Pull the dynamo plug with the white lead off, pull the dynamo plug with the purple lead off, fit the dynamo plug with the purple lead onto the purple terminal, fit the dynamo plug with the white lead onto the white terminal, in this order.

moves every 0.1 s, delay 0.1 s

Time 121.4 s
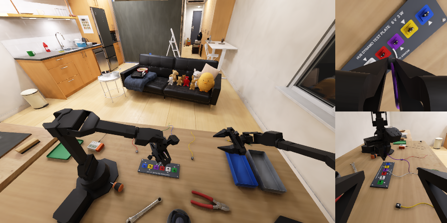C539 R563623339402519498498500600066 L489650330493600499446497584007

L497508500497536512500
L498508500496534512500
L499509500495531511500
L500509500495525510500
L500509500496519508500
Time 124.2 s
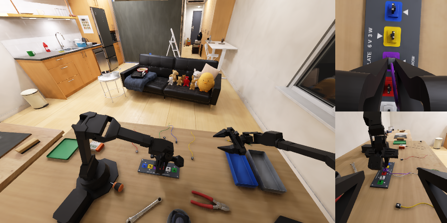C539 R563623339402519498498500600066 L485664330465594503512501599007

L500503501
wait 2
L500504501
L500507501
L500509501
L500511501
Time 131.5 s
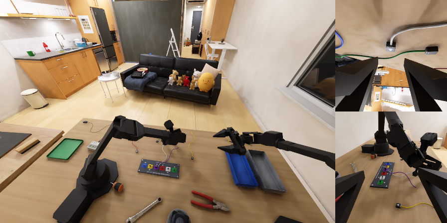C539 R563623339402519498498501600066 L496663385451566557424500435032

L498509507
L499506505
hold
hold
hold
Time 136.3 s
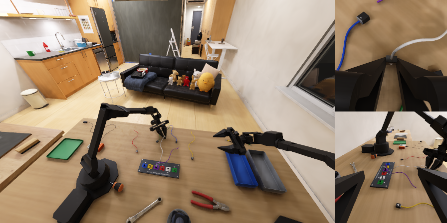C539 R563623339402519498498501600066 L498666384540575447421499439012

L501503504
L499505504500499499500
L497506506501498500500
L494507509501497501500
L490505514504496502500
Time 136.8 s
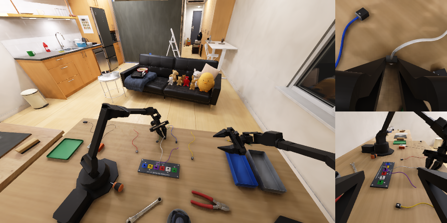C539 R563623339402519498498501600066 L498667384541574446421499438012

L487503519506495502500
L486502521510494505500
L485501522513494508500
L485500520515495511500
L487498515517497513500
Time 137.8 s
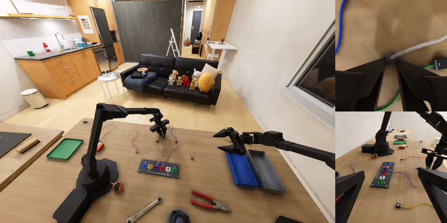C539 R563623339402519498498501600066 L495668388525592470424499435012

hold
L492496509507498504500
L490496511511497508500
L490496511515497511500
L490497510518498513500
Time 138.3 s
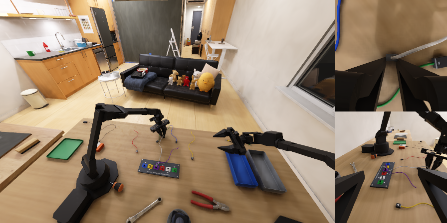C539 R563623339402519498498501600066 L494669388519596477425499434012

L490497509518499513500
L491497509518500513500
L493496508515501510500
L495494506511501507500
L499491504508502503500
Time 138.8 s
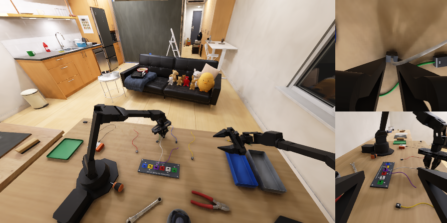C539 R563623339402519498498501600066 L493669388503600497425500434012

L502487502505502500500
L505480503504502498500
L507473503
L507467503
L508464504504501496500
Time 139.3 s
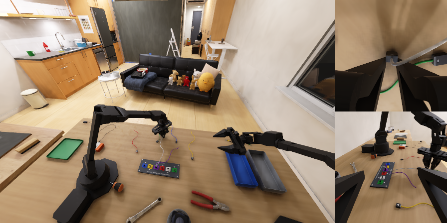C539 R563623339402519498498501600066 L493667388501600499424500435012

L507468504
hold
hold
hold
L504478504504504496500
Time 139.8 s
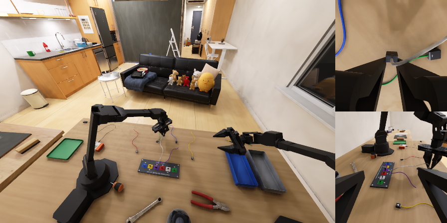C539 R563623339402519498498501600066 L494663388501600499424501435012

L503475504505509495500
L503470503506517495500
L503468501506523494500
L504467497507530495500
L506466493508535495500
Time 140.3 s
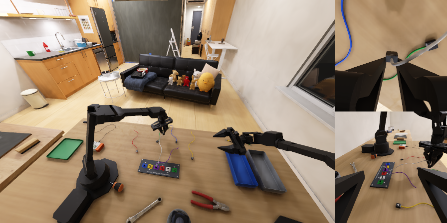C539 R563623339402519498498501600066 L494659388504600502413505451012

L507468488508538496500
L508471484508539496500
L507474482507539497500
L506476481507539497500
L506478480507540498500
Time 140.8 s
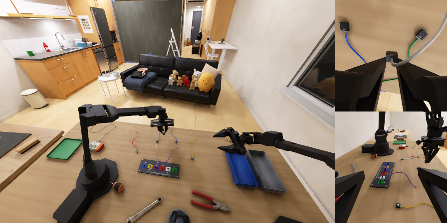C539 R563623339402519498498501600066 L495652382508600505401508510012

L506480479507540498500
L507481477506540498500
L507482477506539499500
L506483476506539499500
L506483475506539499500
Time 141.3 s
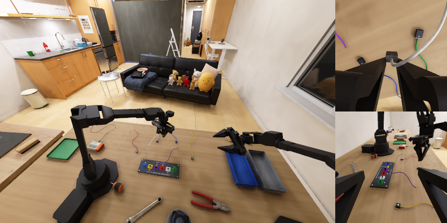C539 R563623339402519498498501600066 L497649373510599505422505562012

L505485474506540499500
L506485474506540498500
L506487473506540498500
L506487473506540499500
L506488472506540499500
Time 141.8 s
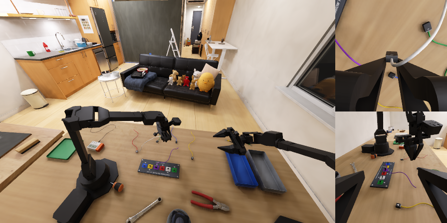C539 R563623339402519498498501600066 L498648362511599505469499595012

L505489472506540499500
L505490472505540499500
L505491473505539499500
L506492473505539499500
L506492472505539499500
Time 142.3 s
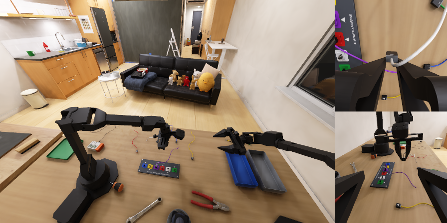C539 R563623339402519498498501600066 L499648352510599504520494598012

L506493472504540499500
L505495472504540499500
L504499473503540500500
L505503474503539501500
L505504474503540501500
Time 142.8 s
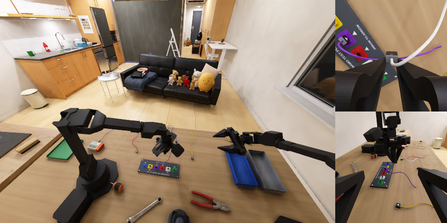C539 R563623339402519498498501600066 L501650340509600502574492567012

L504506473503540501500
L503508472502540502500
L502509473502539502500
L503510475502536502500
L504511478501532502500
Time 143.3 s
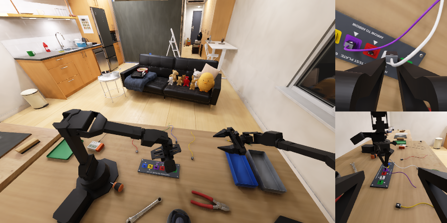C539 R563623339402519498498501600066 L501654330506600501599494516012

L506511482501526502500
L507510486501520502500
L508508490500512501500
L508506494500507500500
L507503497
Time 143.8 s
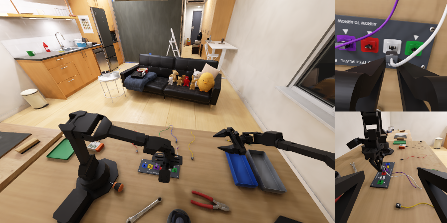C539 R563623339402519498498501600066 L502659324501600500599499489012

L507500499500501499500
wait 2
L505495499
hold
L504495499
L502499500
L499503502501500499500
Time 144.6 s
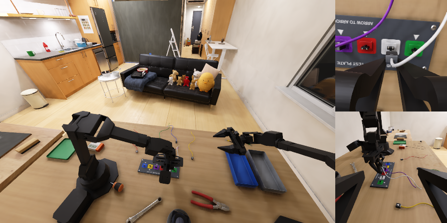C539 R563623339402519498498501600066 L503661324500600500599500489012

L498506502
L498506502
L500504501
hold
hold
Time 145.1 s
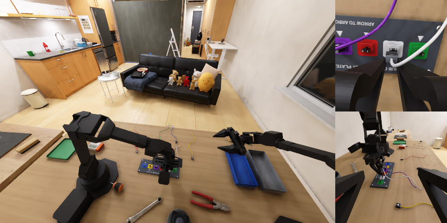C539 R563623339402519498498501600066 L502663325500600501599500488012

hold
L505497501500500498500
L507496502
L507496502500500497500
L507497502
L505499502500500498500
L502501501
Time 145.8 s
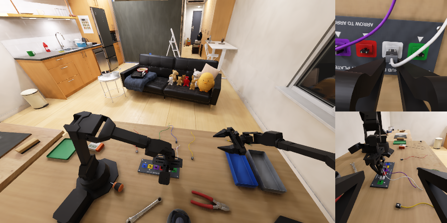C539 R563623339402519498498501600066 L502664325500600501599500488012

L500502501
L500502501
L499503501500499500500
L499503501
L499503501500499501500
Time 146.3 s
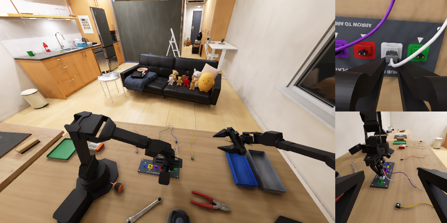C539 R563623339402519498498501600066 L502665325501600501599499488012

hold
hold
L497506501500499502500
L495509500
L493511500500499503500
L491513500500499504500
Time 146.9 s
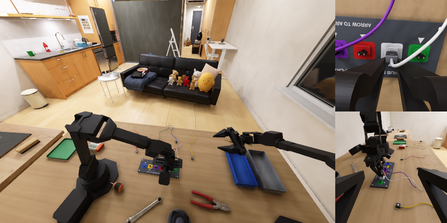C539 R563623339402519498498501600066 L502665325501600501599499488012

hold
L492511500
hold
L493508501
L493507501500499503500
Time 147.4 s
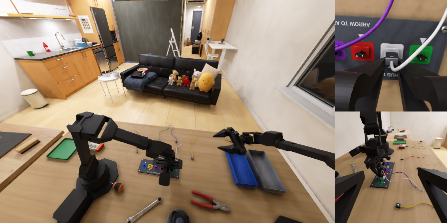C539 R563623339402519498498501600066 L502667325500600501599500488013

L494506501500499502500
L496504501500499501500
L498502501500499500500
L499501501
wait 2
L499500501500500500510
L500500501500500499508
hold
L502497501
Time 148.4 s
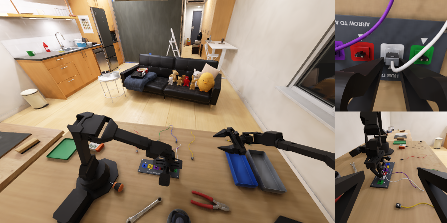C539 R563623339402519498498501600066 L502667325500600501599500488020

L505488502500500497500
L508480504500500496500
L509473506499500495500
L509468508499499495500
L508468508
L507472506
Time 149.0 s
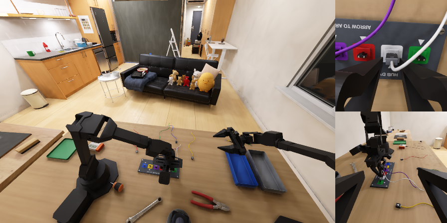C539 R563623339402519498498501600066 L502664326501600500599499488020

L507477503
hold
L506484501
hold
hold
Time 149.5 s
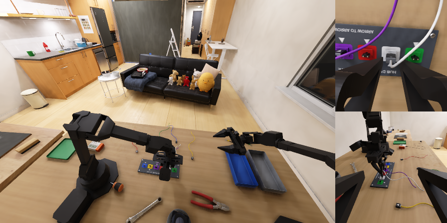C539 R563623339402519498498501600066 L503661327501600500599499488020

L505491501499500497487
L503495501498500498500
L501497501498500499500
L500499501
L500500500
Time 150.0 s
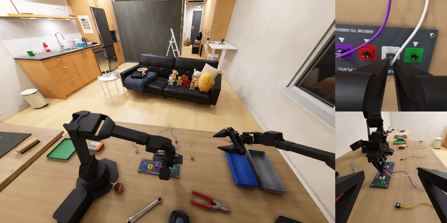C539 R563623339402519498498501600066 L503661327501600498599499488005

L499501500500499500500
L497506500500499501500
L495511499500499503500
L493513499500500504500
L491514498499500505500
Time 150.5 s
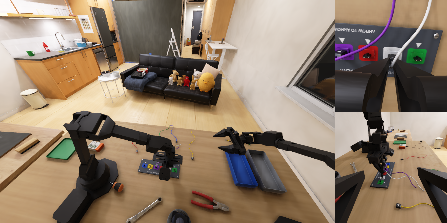C539 R563623339402519498498501600066 L502662327500600498599500489005

L491514498
hold
hold
L492510498499500503500
hold
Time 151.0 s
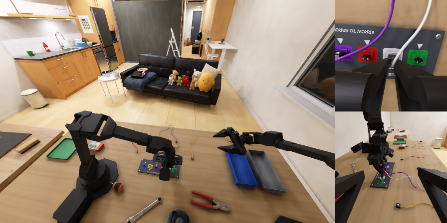C539 R563623339402519498498501600066 L502663327500600498599500489005

L493509498
L496505499500500501500
L499501499500500500500
L500500499
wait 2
L504491500500500497519
L507483500500500496500
L507478500500500495500
L507473500
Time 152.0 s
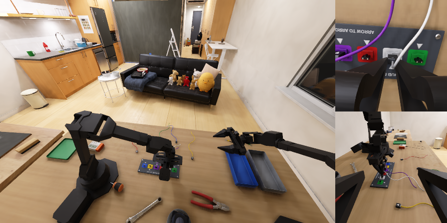C539 R563623339402519498498501600066 L502663327500600498599500489019

L504467500501500493500
L499463499501500492521
L491457499501500490500
L480454498501500489500
L469453497501500488500
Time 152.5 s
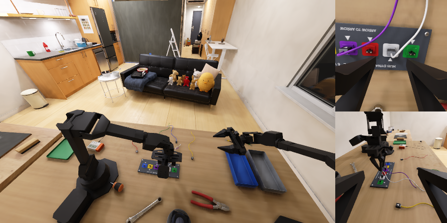C539 R563623339402519498498501600066 L501653327506600499599493489045

L460455496501500488500
L454461496501500488500
L452467496501500488500
L454474496501500489500
L459480496501500490500
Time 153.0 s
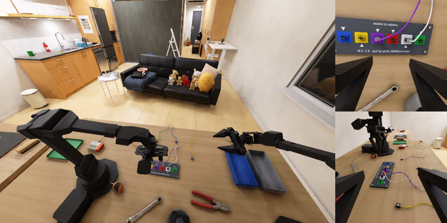C539 R563623339402519498498501600066 L484639325520598500597481488045

L466486496501500491500
L473490497501500493500
L480493498501499494500
L486494499
hold
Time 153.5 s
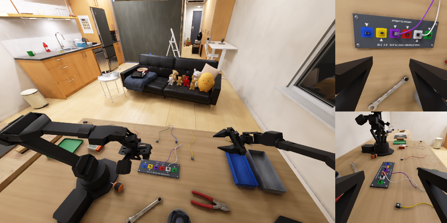C539 R563623339402519498498501600066 L472636324527596501596473488045

hold
L499497500500500498500
L500497500
hold
L501496500
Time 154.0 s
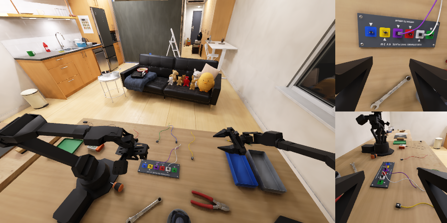C539 R563623339402519498498501600066 L470636324528596502595472488045

hold
hold
hold
hold
hold
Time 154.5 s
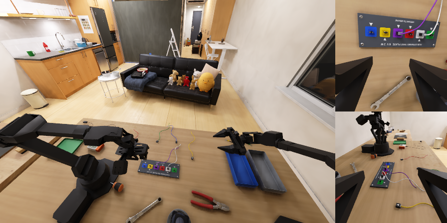C539 R563623339402519498498501600066 L470636324528596502595472488045

hold
hold
hold
hold
hold
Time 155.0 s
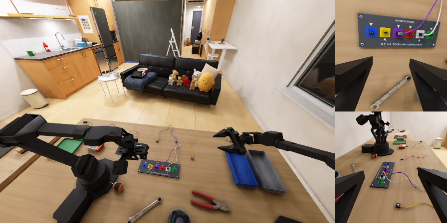C539 R563623339402519498498501600066 L470636324528596502595472488045

done
